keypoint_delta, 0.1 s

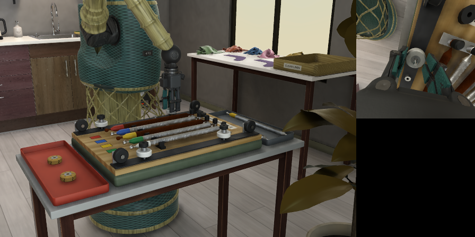R -33 450 1656, -1 100 0, 54 1 -84, 47. Base. Camera 556, 0 29 96, 100 1 0

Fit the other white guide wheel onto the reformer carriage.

R500502500505501492495500508 B500500500
